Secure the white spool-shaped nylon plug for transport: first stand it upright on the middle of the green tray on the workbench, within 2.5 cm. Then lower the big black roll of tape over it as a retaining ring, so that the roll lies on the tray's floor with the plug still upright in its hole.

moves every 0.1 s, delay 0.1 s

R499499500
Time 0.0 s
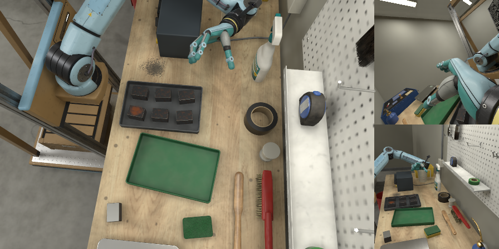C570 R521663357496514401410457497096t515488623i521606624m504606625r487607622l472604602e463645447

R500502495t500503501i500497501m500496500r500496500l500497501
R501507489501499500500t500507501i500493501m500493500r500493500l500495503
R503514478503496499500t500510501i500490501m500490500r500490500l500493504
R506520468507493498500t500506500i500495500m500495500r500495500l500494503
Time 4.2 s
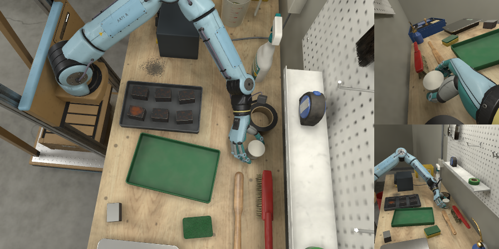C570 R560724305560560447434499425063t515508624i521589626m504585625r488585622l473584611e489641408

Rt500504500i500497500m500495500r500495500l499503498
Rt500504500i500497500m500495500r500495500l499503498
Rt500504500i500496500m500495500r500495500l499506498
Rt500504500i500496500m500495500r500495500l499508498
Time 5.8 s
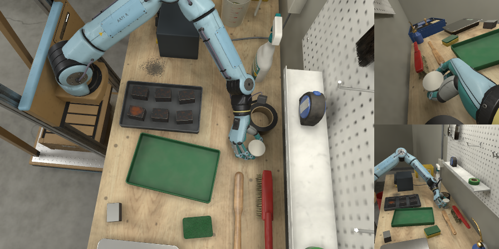C570 R560724305560560447434499425043t515511624i521567626m504572625r488563622l472590609e489641408

Rt501518498i500493498m500496499r500498499
Rt502528495i500489496m500493498r500497499l500499500
Rt502528494i499485495r500496499
Rt502528494i499482495m500493498l500499500
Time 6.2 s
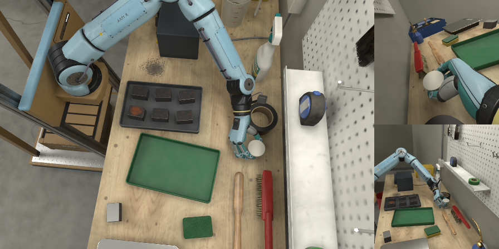C570 R560724305560560447434500425038t515515624i521567626m504569625r488563622l472589609e489641408

Rl500498501
R499497500
R499492500
R498483500l500501500
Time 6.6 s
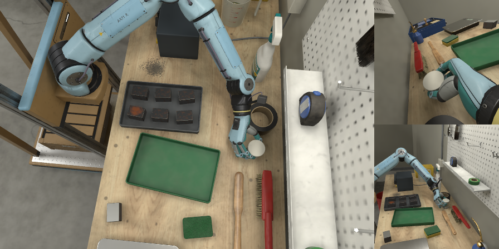C570 R560724305560560447434499425037t515515624i521566626m504568625r487563622l472588610e489641408

R494471499
R486461498500501499500
R472459495500502499500e476467501
R457464492500503500500e473468505
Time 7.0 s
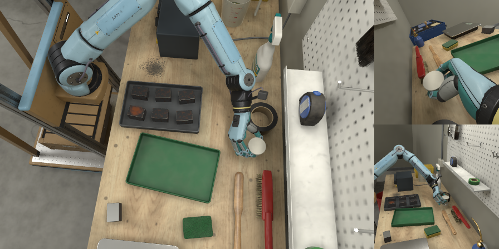C570 R557714305560560447434500425037t515515624i521566626m504568625r487563622l472588610e485635407

R446476490500504500500e475475509
R440487489500504500500e478481512
R438494489500504500500e482488514
R437497489500504500500e484492516
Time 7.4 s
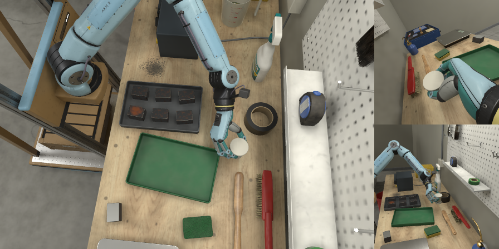C570 R539706301558560445431500428037t515515624i521566626m504568625r487563622l472588610e477625410

R436499489500505500500e487496516
R436499488500505500500e490500516
R437499488500505500500e493504517
R437500489500504500500e497510519
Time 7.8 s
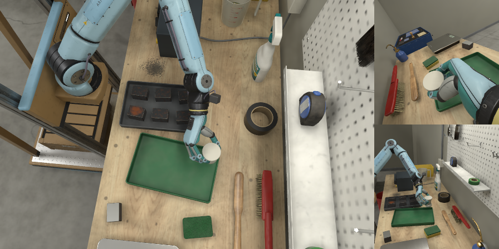C570 R517706297555560442427500432037t515515624i521566626m504568625r487563622l472588610e472623416

R438505489500504500500e505521521
R440513489500504500500e516536523
R451523491500504500500e527554523
R464531494
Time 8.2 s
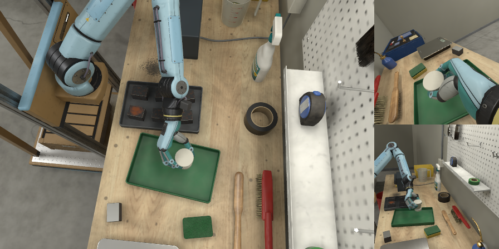C570 R495709293552560439424500435037t515515624i521566626m504568625r487563622l472588610e473630424

R479530496
R490525498
R495514500
R498506500
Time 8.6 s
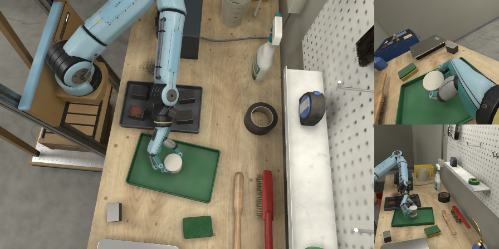C570 R488719292551560438423500436037t515515624i521566626m504568625r487563622l472588610e483652430

hold
Rt501528494m500495499
hold
R499499500
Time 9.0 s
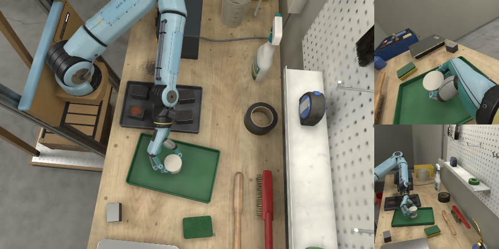C570 R488720292551560438423500436037t515515624i521566626m504568625r487563622l472588610e484654430

R499501500
R499504500
R499505501
R499506501
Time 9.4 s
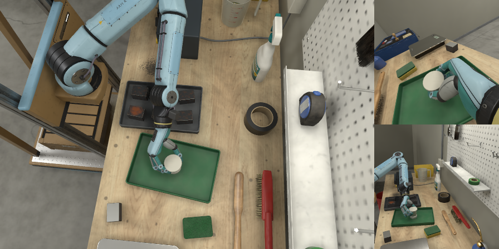C570 R488721292551560438423500436037t515515624i521566626m504568625r487563622l472588610e485655430

R499506500
R499506500
R499506500
R499498500
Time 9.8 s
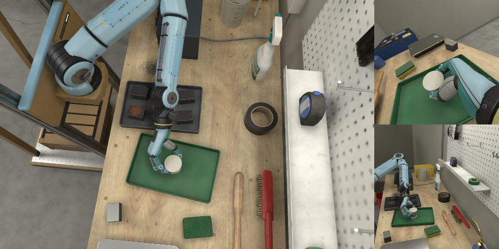C570 R488723292551560438423500436037t515514624i521566626m504568625r487563622l472588610e486658430

hold
hold
hold
hold
hold
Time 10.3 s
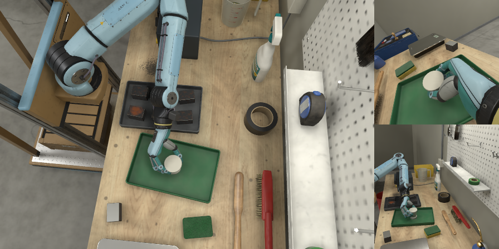C570 R488723292551560438423500436037t515515624i521566626m504568625r487563622l472588610e486658430

Rt499523496i499488497r501496499
Rt500512500i500506499m500504499r501500500l500502499
Rt500486501i500535496m500527499r500512501l500507498
Rt503460491i500551488m500548491r498538498l499517492
Rt500452485i500548485m500552485r498555488l498530482
Rt498465483m500533486r500551483l498529479
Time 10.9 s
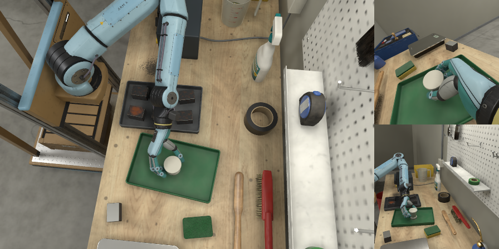C570 R488723292551560438423500436080t516501625i521598623m504594624r487578623l472593608e485657430

Rt498483488i500513492
Ri500508494m500507495r502512492
Rt501497497i500505496r501505496l499504496
R500496500l499504496
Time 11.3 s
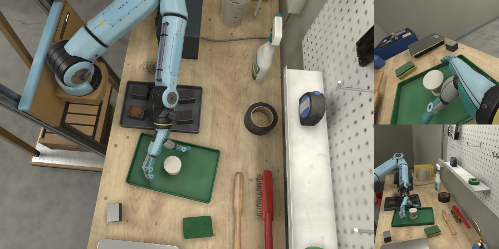C570 R488723292551560438423500436096t515465608i521627609m503628610r487628606l471621589e485657430

R500489501l499504495
R502477503
R507463506
R516456512500498500500
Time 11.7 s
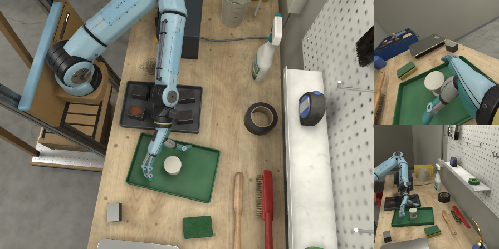C570 R489720292551560438423500436096t515464607i521629607m503631608r488631604l470624584e483652430

R527459521500495500500
R537469530501492501500
R545481535501490501500e463462499
R548491537501489501500e475480503
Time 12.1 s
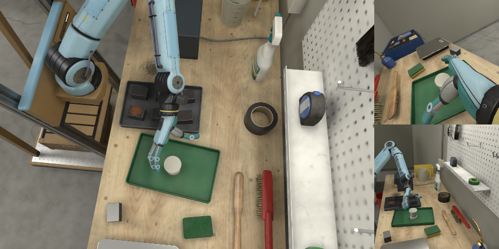C570 R497706299554561441426500433096t515464607i521629607m503631608r488631604l469625584e467626426

R549499539500488501500e485493507
R549502539501487501500e490496506
R550504539501487500500e494499505
R550504538501487500500e496500504
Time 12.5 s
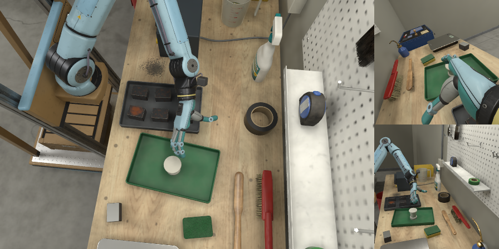C570 R515705312560562450436499423096t515464607i521629607m503631608r488631604l469625584e460620427

R549505539501487501500e498501503
R549504538501487501500e501502501
R549504538501488501500e503503500
R548504537501488501500e505503499
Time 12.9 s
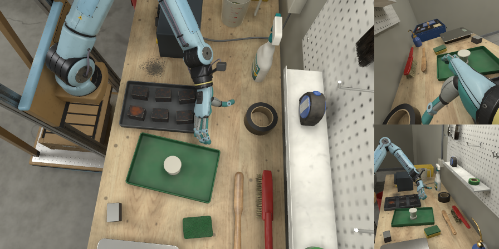C570 R533706326566563460449500414096t515464607i521629607m503631608r488631604l469625584e459620428

R546504537501490501500e507504498
R540503532501492501500
R532502525501495500500
R521501516
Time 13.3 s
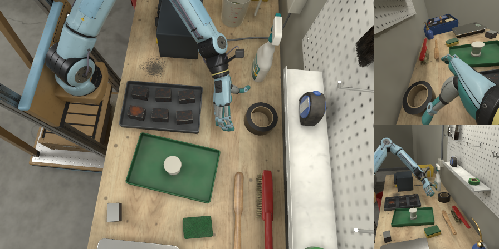C570 R550708339570565469460500408096t515464607i521629607m503631608r488631604l469625584e462622427

R510500509
hold
hold
hold
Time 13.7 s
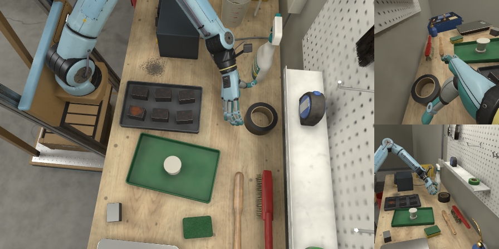C570 R555709343570565471462500408096t515464607i521629607m503631608r488631604l469625584e463622426

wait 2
R503505498
R509511496
R517522492
R523529490
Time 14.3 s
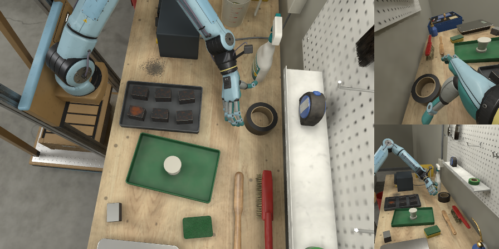C570 R557711343570565471462500408096t515464607i521629607m503631608r488631604l469625584e465624426

R526533489
R525532490t500502501i500499502m501498502r500498502l501498503
R519525492t500505505i500495505m501495505r500495505l502495506
R513518494e516521499
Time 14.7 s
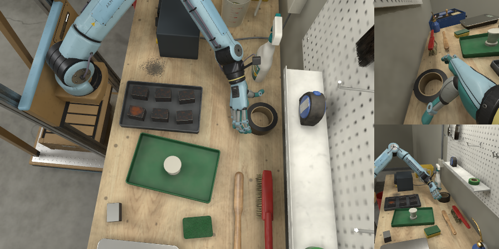C570 R565722339570565471462500408096t515464607i521629607m504630608r488631605l470624584e475634425

R507509497i500494505m500495505r500495504l501496505
Rt500503502i500494504m500494504r500494504l501495505
Rt500503502i500494504m500494504r500494504l501495505
Rt500503502i500495504m500494504r500495504l501496504
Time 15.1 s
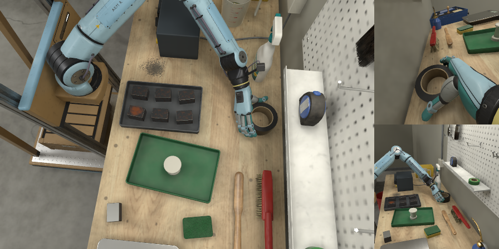C570 R569727338570565471462500408096t515469612i521622613m504624615r488624610l471618591e480639424

Rt500503502i500496503m500495504r500496503l500495504
Rt500503501i500496503m500495503r500495503l500495504
Rt500503502i500494504m500495504r500495503l500495504
Rt500504503m500495503r500495503l500495504
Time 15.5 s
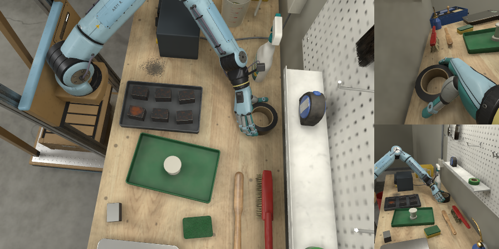C570 R569727338570565471462500408096t516474615i521617618m504617619r488618615l472612597e480639424

Rt500505503i500494503m500495503r500496503
Rt500505503i500494504m500494503r500496503l500495503
Rt500505503i500499501m500495503r500496503l500494503
R499499500t500504502m500495502r500495503l500496502
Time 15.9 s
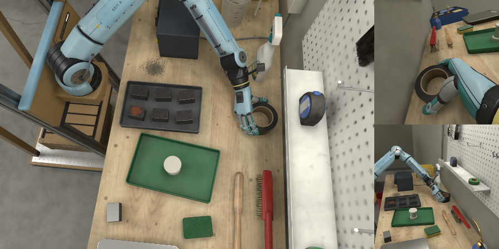C570 R569727338570565471462500408096t515479618i521611622m504610623r488612619l472606601e480639424

Rt500499499m500495501r499494502l500500501
Rt500500499i500498500m500499500r499493501
Rt500516505i500488504m500496501l500499501
Rt500533507i499482505m500492501
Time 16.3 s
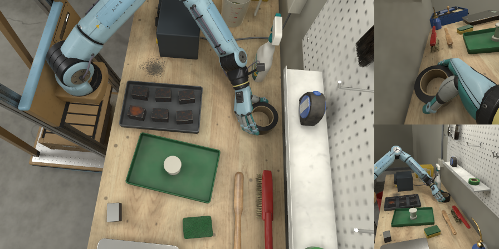C570 R569727338570565471462500408096t515479618i521611622m504606625r487605622l472603603e480639424

Rt501544505i499478505m500488501r501494501
Rt500542504i499478505m500487501r501493501
Ri499477505m500486501r501492502
Rt498539503r501491502
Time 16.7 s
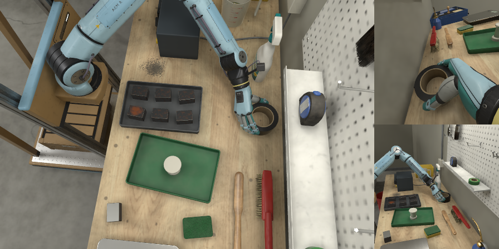C570 R569726338570565471462500408096t517485621i521609622m504607625r487605621l472601604e480639424

Ri499476506
R499495499
R499488499
R498476499t497537503i499474506m501484502r501491502
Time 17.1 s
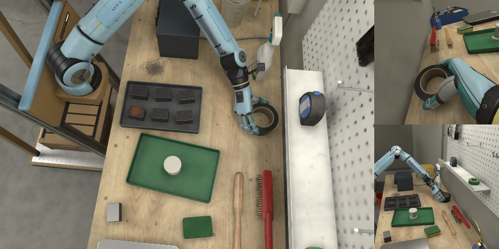C570 R569726338570565471462500408096t517486622i521611622m504608625r487605621l472601604e479639424

R496462499500501500500
R488453494500503500500
R476450487500506500500t496536502e475462487
R463455481500508500500e472464490
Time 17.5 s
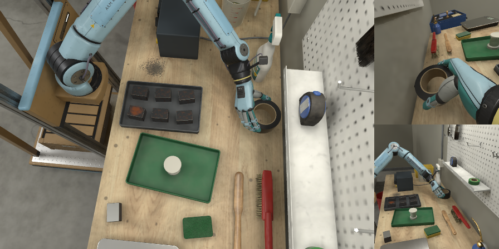C570 R567714336570565470460500408096t517486622i521611622m504609625r487606621l472601604e475630420

R453465476500509500500
R447477472500511500500
R443486470500511500500t495534502i500472506m501481501
R442492469499511500500e484487500
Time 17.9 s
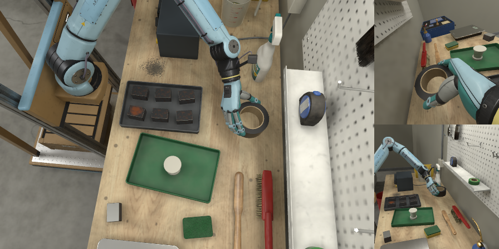C570 R551702327566565462450500414096t516487622i521612621m504609625r487607621l472601604e466618417

R441496469499511500500e487492502
R441499469500511500500e490494502
R441499468500512500500
R441499468500512500500
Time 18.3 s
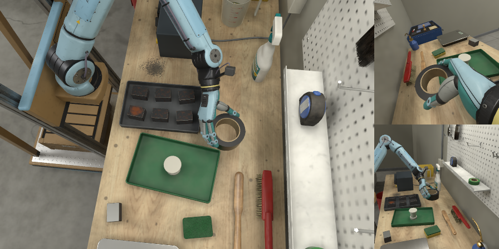C570 R530702316560565454439500421096t515487622i521611621m504610625r487607621l472601604e460614417

R441500468500512500500
R441500469500511500500e499498498
R441500469500511500500t496533502i499472506m501481502r502488503
R444500471500510500500
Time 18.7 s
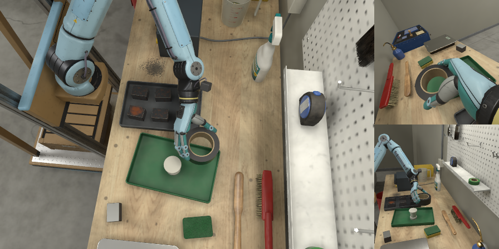C570 R509702305553565446429500430096t515487622i521611621m504610625r487607621l472601604e459612416

R448500473500508500500
R457499477t497532503r501490502
R467499483
R479499489
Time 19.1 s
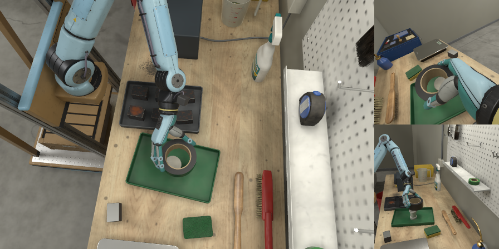C570 R492702295549565442423501436096t514487622i521611621m504610625r487607621l472601604e460613415

R489499495499501500500
Rt498531503i499471507m501481502r501488503
hold
hold
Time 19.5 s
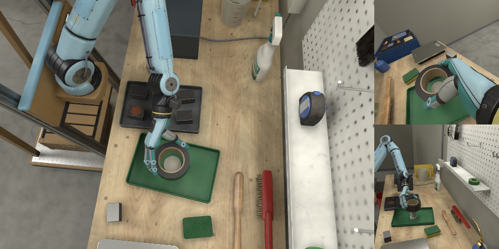C570 R488702293548565441423500437096t514486622i521611622m504609625r487607622l472601604e463615417

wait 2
R499503500
R498508500
R498514500
R498518500t498530503i498470506m501481502
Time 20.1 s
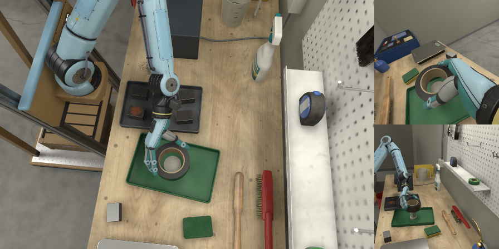C570 R488704293548565441423500437096t514486622i522611622m504609625r487607622l472601604e464617418

R499524500
R499528500
R499530500
R498530501
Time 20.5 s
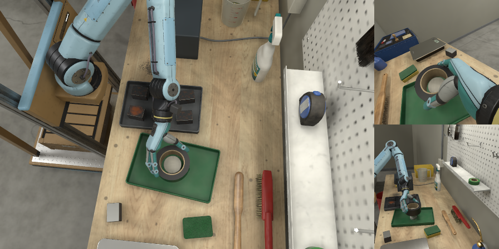C570 R488712293548564441423500437096t515486622i521610622m504609625r487606622l472601604e473629422

R498526500
R498520500
R498514500
R498510501t499523504i499478506m501486502r501492502
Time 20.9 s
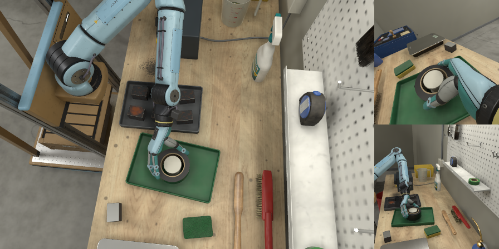C570 R488722293548564441423500437096t515486622i521611622m504609625r487606622l472601604e482645426

R499506501t500507502i499493503m500495501r500497501
Rt500499500i500501500m500501500r500501500
R499500500m500501499l500501500
Ri500499500r500501499l500501499
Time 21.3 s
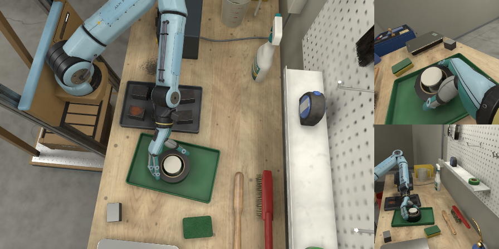C570 R488725293548564441422500437096t515483621i521613621m504609625r486607622l472601604e484650427

Rt500502501i500501499m500501499r500502499l500502499
Rt499501500i499501498m500503498r500503498l500504498
R500500500i499502497m500502499r500502499
Rt499501500i499504496
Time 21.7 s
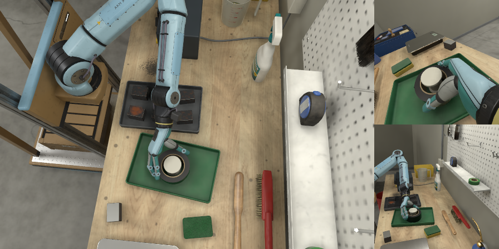C570 R488725293548564441422500437096t515481621i522613621m504611624r487609621l472602603e484650427

Rt500496498i500506493m500503498r501504498l500504497
Rt500495497i500505496m500504497r501505497l501505497
Rt500497498i500501500m500502498
R499498500t500499498m500501498r500503498
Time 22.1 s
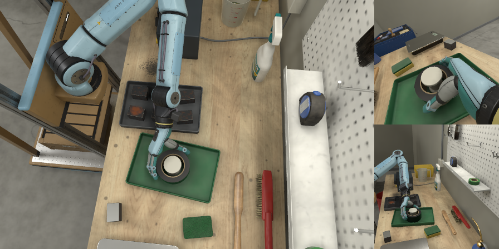C570 R488725293548565441423500437096t515479619i521619615m504614622r487613619l473606601e484650427

R499493500t502496497i500502499m500504497r500505496l499507494
R498485501t499493496i500507495m500508495r500508494l498511491
R498473501t497491494i500510492m500510493r500508494
R498463503t499490491i500509492m500510491r500509493l498510490e467438486
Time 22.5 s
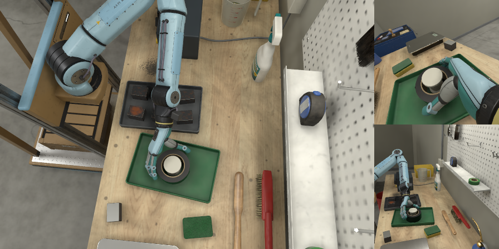C570 R488723293548565441422500437096t516475616i521621615m504619618r487619614l473612597e483647427

R499452505t501492492i500505495m500508492r500509493e451423480
R499445507r500507494l499504495e438419476
R500446508t501498498l499504496e434427476
R500453509r500501499e439442479
